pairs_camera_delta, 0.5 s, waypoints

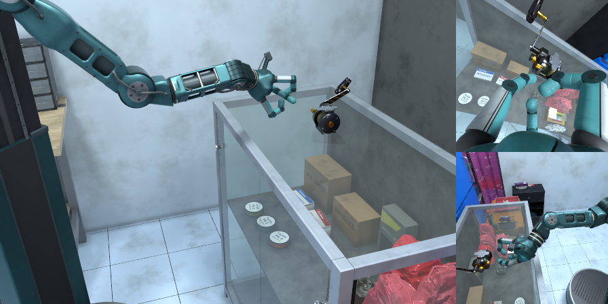R 193 -157 1347, 84 35 40, 23 44 -87, 10, tips 0 0 152, 17 10 113, -17 10 113. Camera 1537, -4 -89 -45

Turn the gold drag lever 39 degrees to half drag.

position x=+0 y=-1 z=-1 grip=+1 index index_x=+0 index_y=+0 index_z=+0 middle middle_x=+0 middle_y=+0 middle_z=+0
